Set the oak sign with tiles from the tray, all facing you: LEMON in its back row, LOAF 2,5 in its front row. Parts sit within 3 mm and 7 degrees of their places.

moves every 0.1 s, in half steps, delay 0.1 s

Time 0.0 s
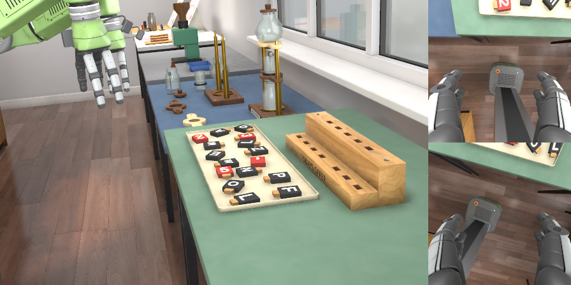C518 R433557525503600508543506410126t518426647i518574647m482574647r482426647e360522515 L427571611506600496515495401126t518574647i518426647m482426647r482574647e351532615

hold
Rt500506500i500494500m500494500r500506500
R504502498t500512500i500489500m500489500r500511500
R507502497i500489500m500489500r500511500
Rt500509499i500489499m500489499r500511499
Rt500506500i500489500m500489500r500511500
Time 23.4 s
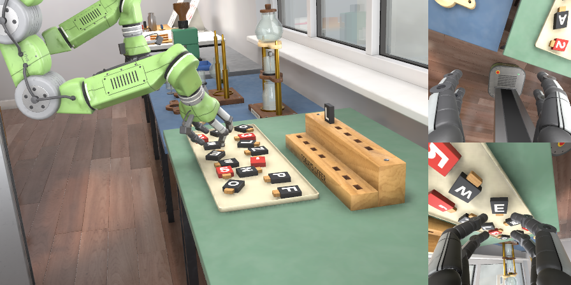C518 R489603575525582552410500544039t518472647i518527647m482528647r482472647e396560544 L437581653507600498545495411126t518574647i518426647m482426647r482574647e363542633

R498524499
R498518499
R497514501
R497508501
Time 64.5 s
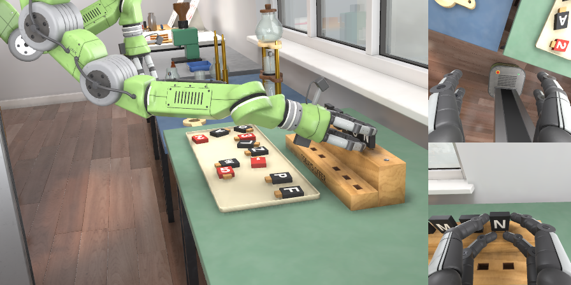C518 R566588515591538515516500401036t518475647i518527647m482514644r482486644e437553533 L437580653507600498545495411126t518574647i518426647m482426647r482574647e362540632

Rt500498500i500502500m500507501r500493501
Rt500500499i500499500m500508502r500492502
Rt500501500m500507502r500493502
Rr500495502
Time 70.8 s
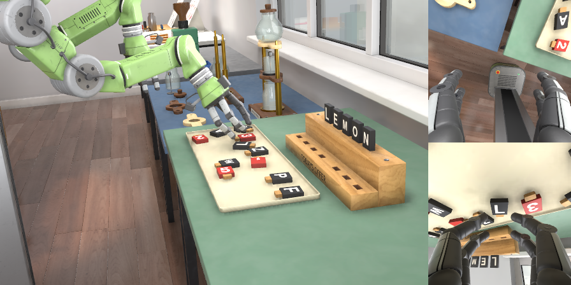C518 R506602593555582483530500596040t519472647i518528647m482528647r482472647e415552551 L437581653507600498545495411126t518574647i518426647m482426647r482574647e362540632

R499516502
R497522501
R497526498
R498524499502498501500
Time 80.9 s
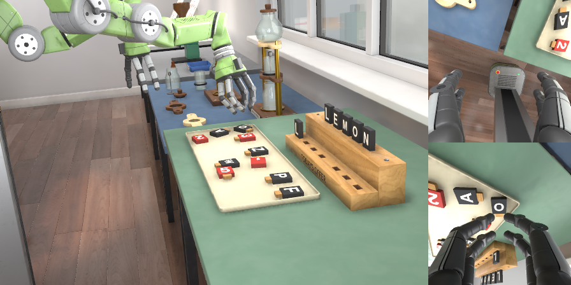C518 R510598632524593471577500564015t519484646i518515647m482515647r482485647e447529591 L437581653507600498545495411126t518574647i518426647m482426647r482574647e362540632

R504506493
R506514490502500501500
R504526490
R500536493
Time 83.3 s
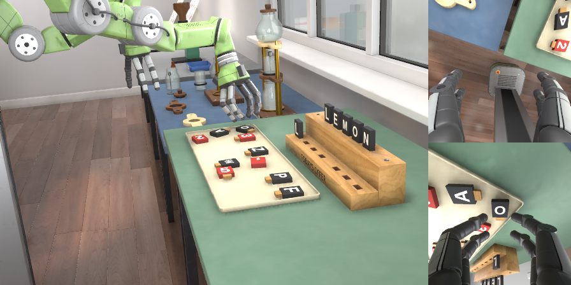C518 R512603629524593471577500564040t519472647i518528647m482528647r482472647e447531589 L437581653507600498545495411126t518574647i518426647m482426647r482574647e362540632

R501498498500504500500t500503500i500496500m500497500r500503500
R503498499500508500500t500508500i500491500m500491500r500509500
Rt500512500i500488500m500488500r500512500
R499502497t500503499i500494498m500495498r500506498
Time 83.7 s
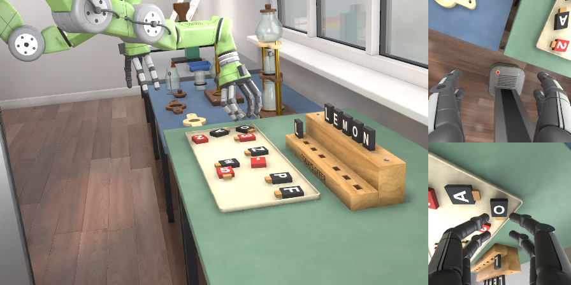C518 R513602629523593470579500562026t519479647i518521647m482521647r482479647e449530590 L437581653507600498545495411126t518574647i518426647m482426647r482574647e362540632

R499508497t500501500i500498500m500499500r500502500
R498514499t500501500i500499500m500499500r500501500
R498516499t500507499i500492498m500492499r500508498
R499520497t500501500i500498500m500499500r500502500
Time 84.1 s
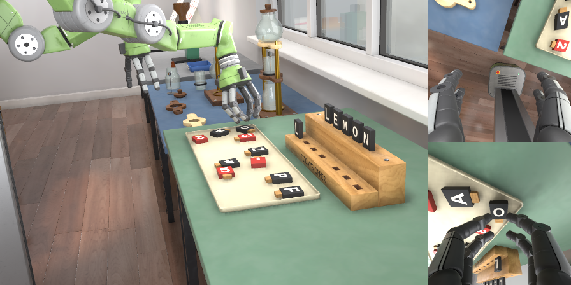C518 R513605629523593470579500562021t519481646i518518647m482519646r482482647e449530591 L437581653507600498545495411126t518574647i518426647m482426647r482574647e362540632

R499516497t500501500i500498500m500499500r500502500
R499510497t500504499i500493498m500494498r500506498
R501504491t500501501i500500501m500499501r500499501
R501502484t500502499i500496499m500496499r500504499
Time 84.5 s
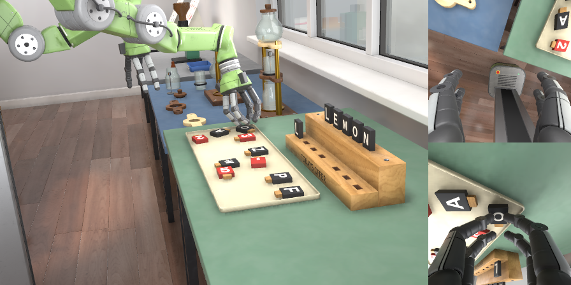C518 R513608629523593471579500562009t519486645i518511645m482513645r482488645e449530591 L437581653507600498545495411126t518574647i518426647m482426647r482574647e362540632

R501502487t500505498i500492497m500491497r500508497
R501500491t500507498i500491496m500489496r500511496
R500490496t500504499i500496498m500494498r500505498
R498480499t500492502i500512503m500511503r500489503
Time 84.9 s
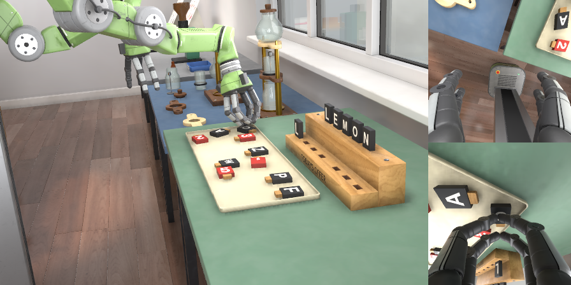C518 R513608627523593471579500562000t519491644i518505643m482507643r482494643e449531590 L437581653507600498545495411126t518574647i518426647m482426647r482574647e362540632

R491472506t500485503i500518504m500517503r500483503
R488472511t500482502i500521503m500520503r500480503
R491482506
hold
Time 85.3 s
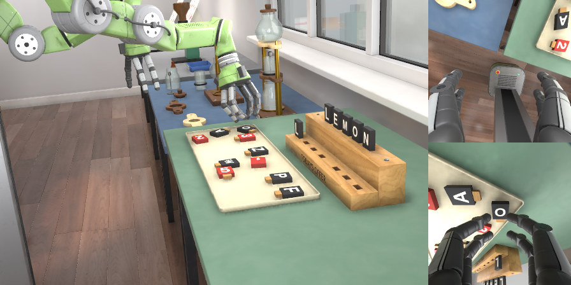C518 R512603629523593471579500562032t519476647i518523646m482523647r482477646e448530590 L437581653507600498545495411126t518574647i518426647m482426647r482574647e362540632

R498498499i500503500m500503500
hold
hold
hold
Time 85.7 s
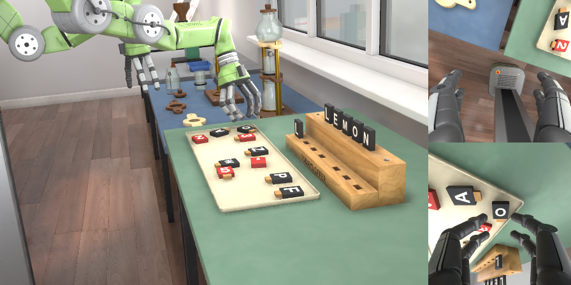C518 R512603629523593471579500562040t519472646i518528646m482528647r482472647e448530590 L437581653507600498545495411126t518574647i518426647m482426647r482574647e362540632

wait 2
R501506503501502498500
R501516506501504498500
R500524504500504500500
R499524502
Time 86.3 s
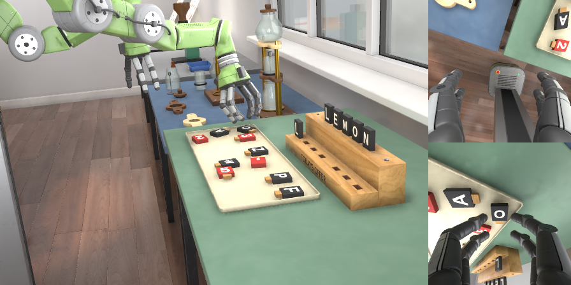C518 R512604630523593470580500560040t519472646i518528646m482528647r482472647e449530591 L437581653507600498545495411126t518574647i518426647m482426647r482574647e362540632

R498522499
R499518497
R499512497
R498508496
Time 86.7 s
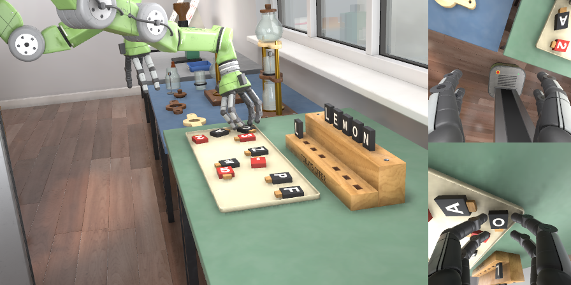C518 R512610630522593470580500560040t519472646i518528646m482528647r482472647e450529592 L437581653507600498545495411126t518574647i518426647m482426647r482574647e362540632

hold
hold
hold
Rt500502500i500498500m500497500r500503500
Rt500508500i500492500m500495500r500505500
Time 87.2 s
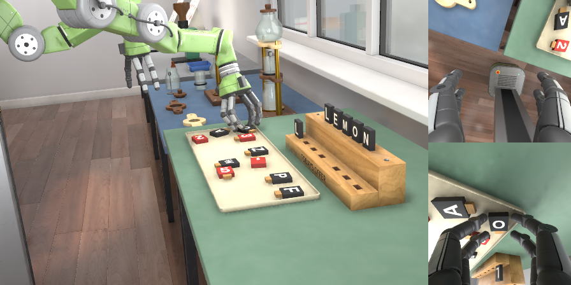C518 R512611630522593470580500560040t519472646i518528646m482528647r482472647e450530592 L437581653507600498545495411126t518574647i518426647m482426647r482574647e362540632

Rt500510500i500490500m500495500r500505500
Rt500505500i500496500m500495500r500505500
Rt500498500i500501500m500495500r500505500
Rm500495500r500505500
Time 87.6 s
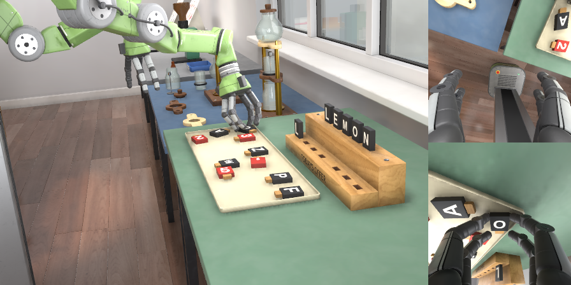C518 R512610630522593470580500560033t519477647i518525647m482522647r482478647e450530592 L437581653507600498545495411126t518574647i518426647m482426647r482574647e362540632

Rt500507498i500491498m500494498r500506498
Rt500514496i500485495m500488495r500511495
Rt500517495i500479493m500485493r500515493
R498492499m500488495r500512495
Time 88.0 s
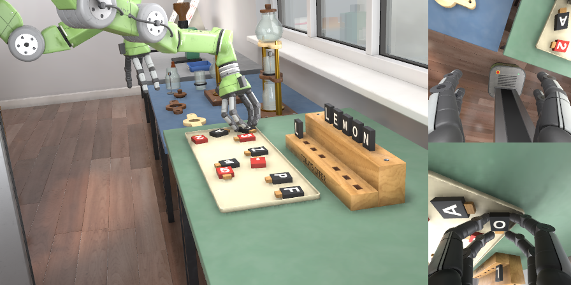C518 R512611630522593470580500560031t519477647i518525646m482513644r482487644e450530592 L437581653507600498545495411126t518574647i518426647m482426647r482574647e362540632

R498480499
R498460499
R498450496e493500493
R499462497
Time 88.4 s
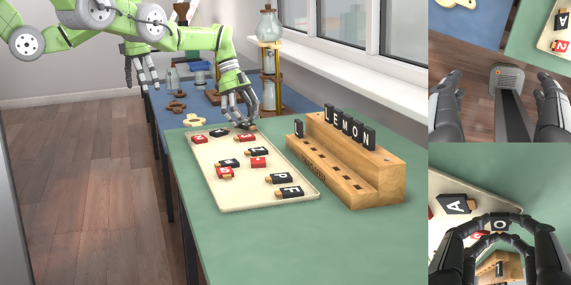C518 R512605630522593470580500560031t519478647i518524646m482507641r482493641e449530591 L437581653507600497545495411126t518574647i518426647m482426647r482574647e362540632

hold
hold
hold
R501492487508510488500
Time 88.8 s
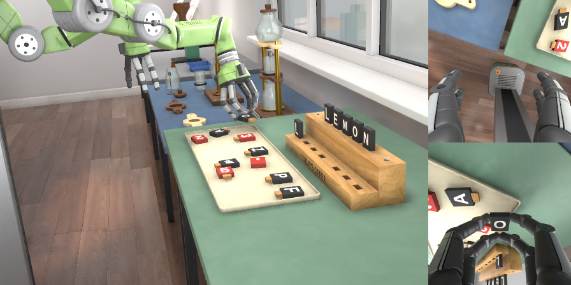C518 R512602630522593470580500560031t519478647i518524646m482507641r482493641e449529591 L437581653507600498545495411126t518574647i518426647m482426647r482574647e362540632

R504484472516520475500
R508476450527530465500
R512468429539540458500
R516466415547546456500
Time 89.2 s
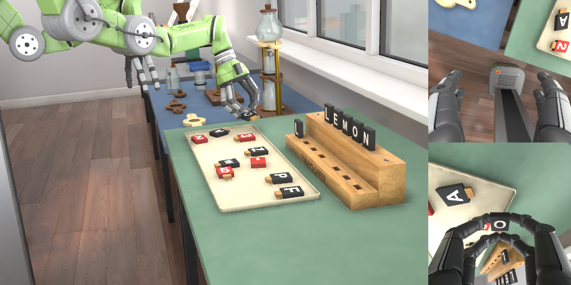C518 R514598623536591480587475543031t519478647i518524646m482507641r482493641e437541575 L437581653507600497545494411126t518574647i518426647m482426647r482574647e362540632

R519466410550548458500
R522470410552548462500
R524472411556546464500
R526476415558546466500
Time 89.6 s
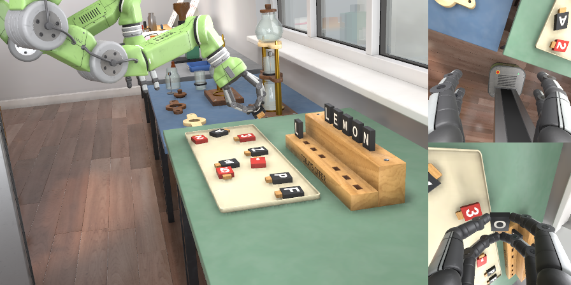C518 R519591604558581497581442495031t519478647i518524646m482507641r482493641e422549555 L437580653507600497545495411126t518574647i518426647m482426647r482574647e362540632

R528478418561546468500
R531484422564544470500
R535490427565544473500
R539496435567542474500
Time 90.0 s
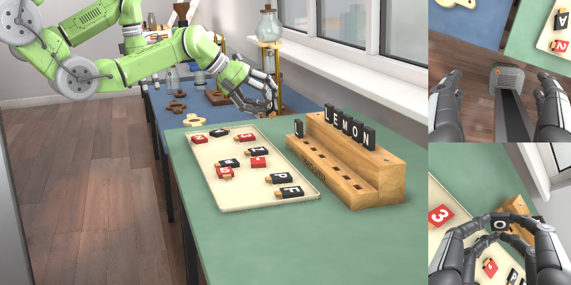C518 R525586589574567508560440448031t519478647i518524646m482507641r482493641e413553546 L437580653507600497545495411126t518574647i518426647m482426647r482574647e362540632

R544504442567538476500
R548516447571536479500
R550528451569534480500
R541534462554526487500
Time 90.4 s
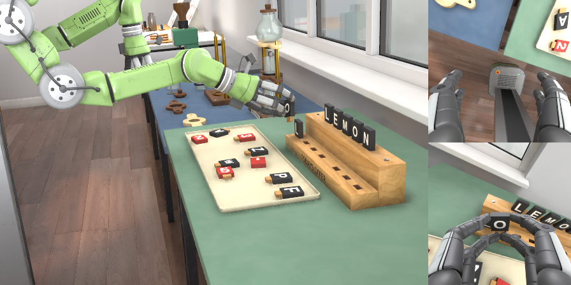C518 R535587576587548514531470410031t519478647i518524646m482507641r482493641e408556543 L437580653507600498545495411126t518574647i518426647m482426647r482574647e362540632

R529530473536516492500
R514518485518508495500
hold
hold
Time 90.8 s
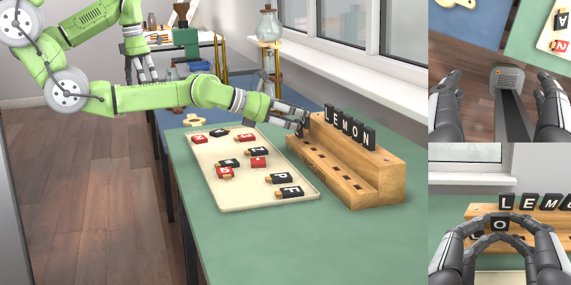C518 R542593570592537514517497401031t519478647i518524646m482507641r482493641e410558544 L437581653507600498545495411126t518574647i518426647m482426647r482574647e362540632

R497498501500500500500
R499500502
R499506502501502498500
R499514502502504497500
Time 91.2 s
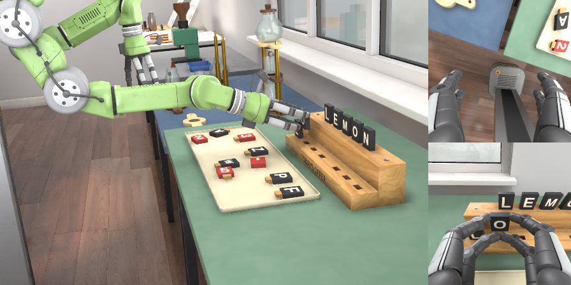C518 R542593570592537514516497401031t519478647i518524646m482507641r482493641e411558544 L437581653507600498545495411126t518574647i518426647m482426647r482574647e362540632

R499518502
R497520501
R498518499
R498514499
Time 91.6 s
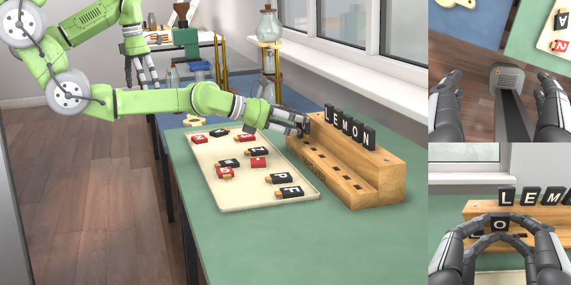C518 R542597571593536513515498401031t519478647i518524646m482507641r482493641e411559544 L437581653507600498545495411126t518574647i518426647m482426647r482574647e362540632

R498512499
R498510499
R498504499
hold
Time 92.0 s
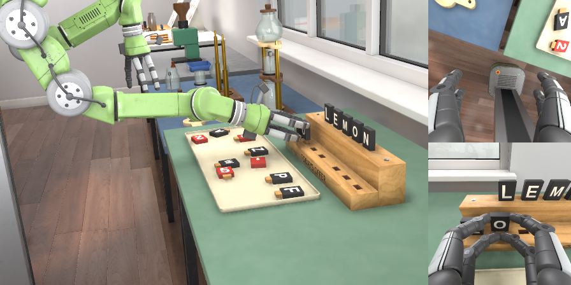C518 R542600571593536513515498401031t519478647i518524646m482507641r482493641e412560544 L437581653507600498545495411126t518574647i518426647m482426647r482574647e362540632

hold
R497504501
R497508501t500511497i500484496m500498500r500502500
Rt500504499i500495499m500499500r500501500
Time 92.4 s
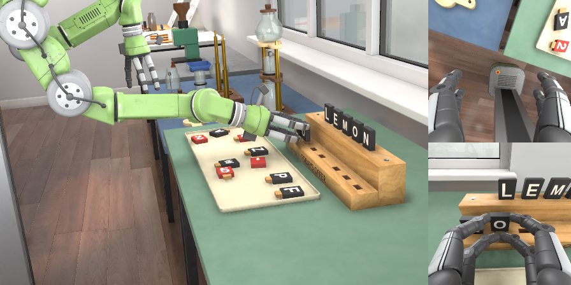C518 R542601571593536513515498401031t519478647i518525646m482507641r482493641e412560544 L437581653507600498545495411126t518574647i518426647m482426647r482574647e362540632

Rt500499500i500501500m500501500r500499500
Rt500499500i500501500
Rt500498500i500501500m500502500r500498500
Rt500498500i500502500m500503500r500497500
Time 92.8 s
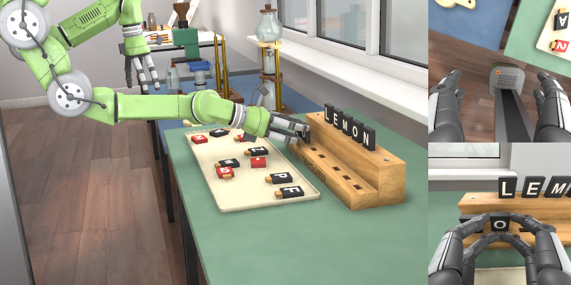C518 R542601571593536513515498401035t519476647i518527647m482508642r482492642e412560544 L437581653507600498545495411126t518574647i518426647m482426647r482574647e362540632

Rt500496499i500504499m500504500r500496500
Rt500497500i500503500
Rt500498500i500501500
Ri500498500
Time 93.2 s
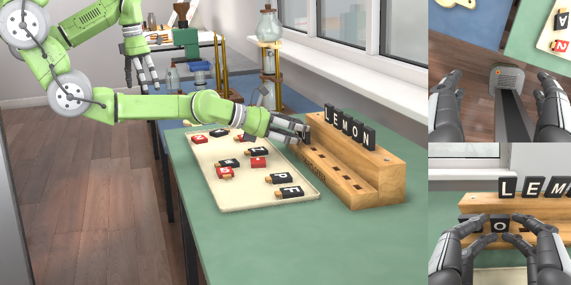C518 R542601571593536513515498401041t519473647i518530646m482511642r482489642e412560544 L437581653507600498545495411126t518574647i518426647m482426647r482574647e362540632

R498498499i500496500
R492490497
R484482499498498499500m500506502r500494502
R481482504486492500500t500501500m500510503r500490503
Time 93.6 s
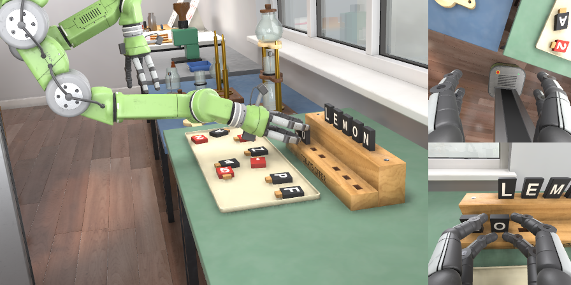C518 R541600570592536513515497401038t519472647i518526646m482513642r482488642e410560544 L437581653507600498545495411126t518574647i518426647m482426647r482574647e362540632

R476484511468484501500m500511504r500489504
R470488521451474499500m500509503r500491503
R463488531436466500500t500499500i500502500m500508502r500492502
R459490538429460500500
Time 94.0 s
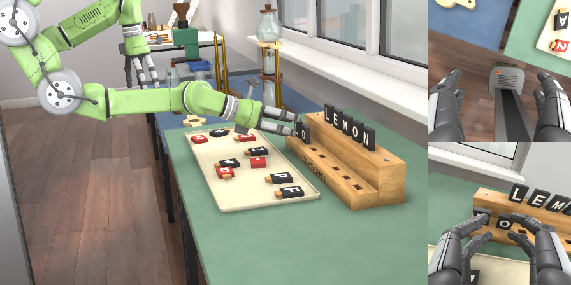C518 R535597575590541516532464413037t519473647i518526646m482524646r482476646e406558543 L437581653507600498545495411126t518574647i518426647m482426647r482574647e362540633

R460492541430456498500
R459496542433454498500
R459496545433452498500
R458496547433450498500
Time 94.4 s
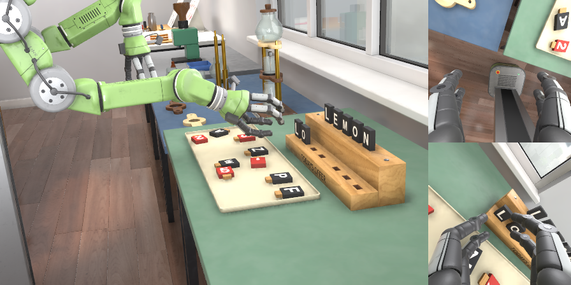C518 R526596585584550522554427458040t519472647i518528647m482527646r482473646e403556541 L437581653507600498545495411126t518574647i518426647m482426647r482574647e362540633

R458496547434448496500
R460496548435446494500e499498494
R460496548438446494500e500500496
R457496549439444492500
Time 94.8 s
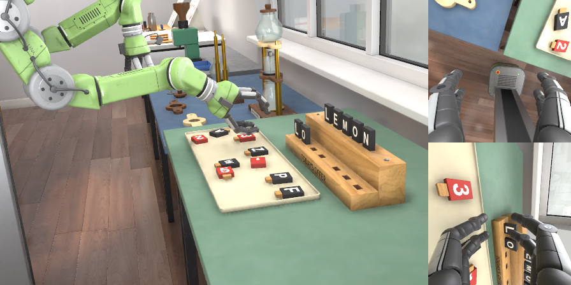C518 R517596594577558526557419513040t519472647i518528647m482527646r482473646e402555540 L437581653507600498545495411126t518574647i518426647m482426647r482574647e362540633

R457494549440442493500
R458496547443440492500
R460494548443438492500
R459494550444436491500
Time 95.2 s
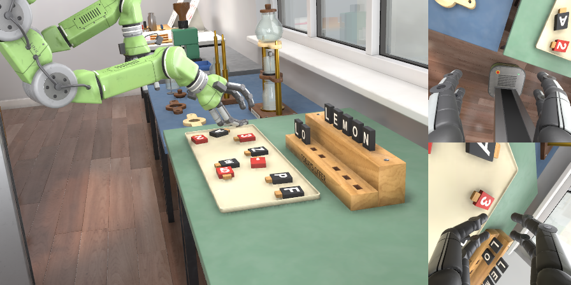C518 R508595605569566530533435568040t519472647i518528647m482527646r482473646e403554540 L437581653507600498545495411126t518574647i518426647m482426647r482574647e362541633

R459494550447434490500
R458498547449434491500
R460498548452432490500
R461502546452430490500
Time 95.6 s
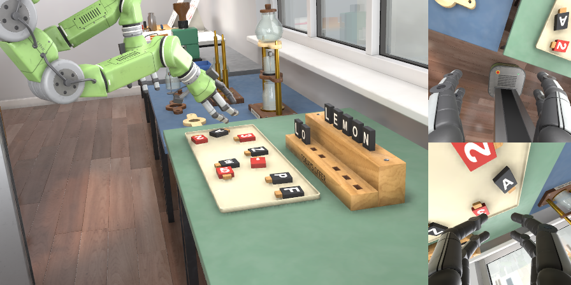C518 R499595616558574533487468594040t519472647i518528647m482527646r482473646e406552542 L437581653507600498545495411126t518574647i518426647m482426647r482574647e362541633

R465506544456432491500
R474510533467446493500
R483510523479462496500
R492504509489480498500
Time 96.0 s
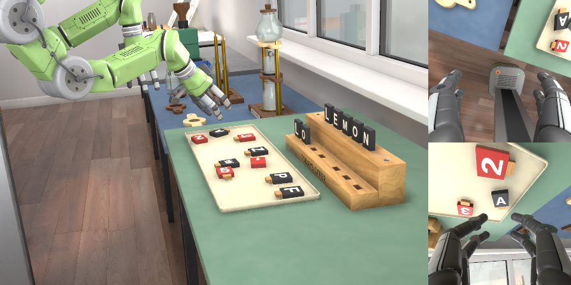C518 R492597624548581534445498584040t519472647i518528647m482527646r482473646e410552546 L437581653507600498545495411126t518574647i518426647m482426647r482574647e362541633

hold
R498500499
R498500499
R498504499
R497524498
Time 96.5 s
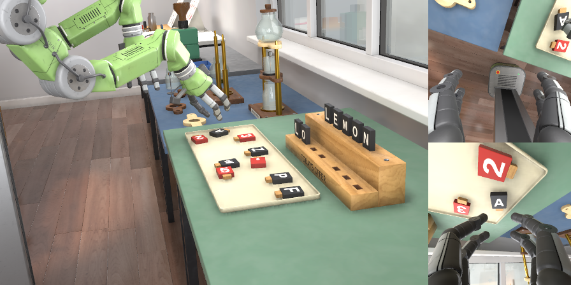C518 R491597625546582534441500580040t519472647i518528647m482527646r482473646e411552547 L437581653507600498545495411126t518574647i518426647m482426647r482574647e362541633

R497546498
R497544498
R497532498
R498522499
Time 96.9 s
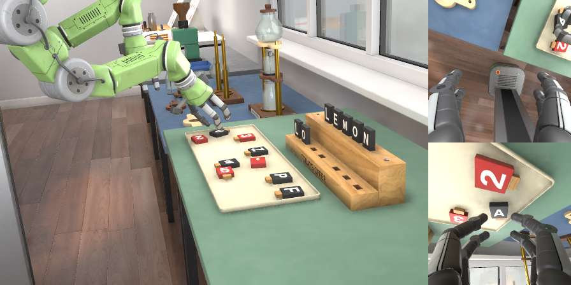C518 R491605625546582534441500580040t519472647i518528647m482527646r482473646e410553546 L437581653507600498545495411126t518574647i518426647m482426647r482574647e362541633

R498518499
R498514499
R498510499
hold
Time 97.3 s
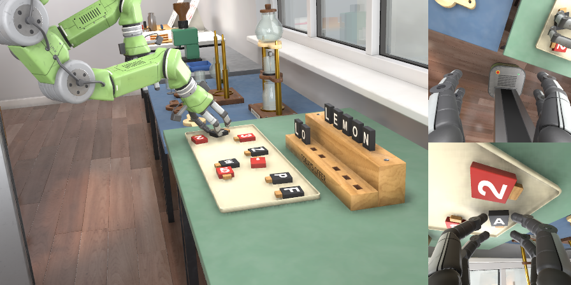C518 R491609625546582534441500581040t519472647i518528647m482527646r482473646e410554546 L437581653507600498545495411126t518574647i518426647m482426647r482574647e362541633

hold
Rt500503500i500498500m500498500r500502500
Rt500509500i500492500m500492500r500508500
Rt500503500i500497500m500497500r500503500
Rt500507498i500489498m500490498r500510498
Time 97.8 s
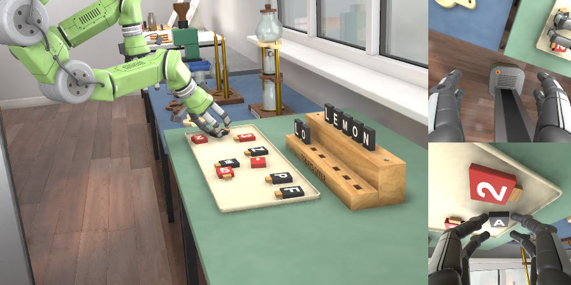C518 R491610625546582534441500580036t518475647i518526646m482525646r482475646e410554546 L437581653507600498545495411126t518574647i518426647m482426647r482574647e362541633

Rt500511496i500483494m500485495r500514495
Rt500513495i500481493m500484494r500516494
Rt500514496i500480494m500487496r500513496
R500492500
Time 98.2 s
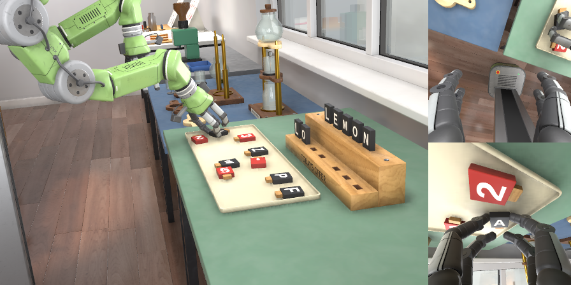C518 R491610625546582534441500580031t518477646i518524646m482511643r482488642e410554546 L437581653507600498545495411126t518574647i518426647m482426647r482574647e362541633

R500480500t500513496i500482495m500499500r500501500
R500460500500498500500t500508498i500487497m500505502r500495502
R498450499t500506498i500490498m500508503r500492503
R498464499
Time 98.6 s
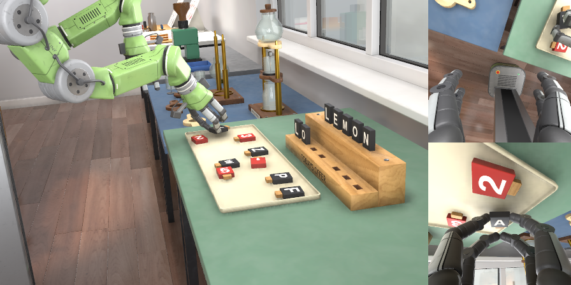C518 R491604625546582534440500580031t518477647i518524646m482509642r482491642e410553546 L437581653507600498545495411126t518574647i518426647m482426647r482574647e362541633

R500486500
hold
hold
R508492488504516505500
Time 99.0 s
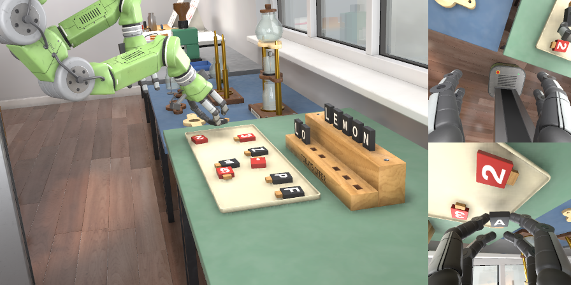C518 R491601625546582534440500580032t518477647i518524647m482514644r482486644e411552546 L437581653507600498545495411126t518574647i518426647m482426647r482574647e362541633

R519484474507536512500
R534478458510552514500
R548476443514566516500t500508498i500489497m500499500r500501500
R555474436517570514500t500509498i500487496m500497499r500503499
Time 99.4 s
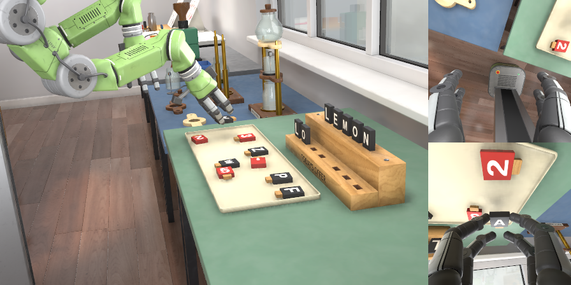C518 R497598618548584525467490594032t518477647i518524647m482515644r482485644e412551548 L437581653507600498545495411126t518574647i518426647m482426647r482574647e362541633

R557476432520572510500t500510497i500485495m500495498r500505498
R557478429522572507500t500511497i500483495m500494498r500506498
R556478431524572503500t500513496i500481494m500494498r500506498
R553478432528572501500t500514495i500480493m500494497r500506497
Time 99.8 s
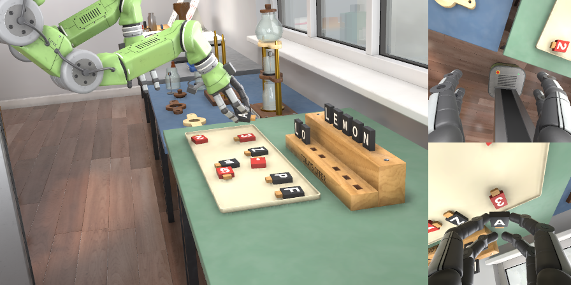C518 R511592601552585511528472592031t518477647i518524647m482509643r482491643e417549550 L437581653507600498545495411126t518574647i518426647m482426647r482574647e362541633

R549480434532572499500m500496498r500504498
R545480436535570496500
R543480440538568493500
R539482442540566492500
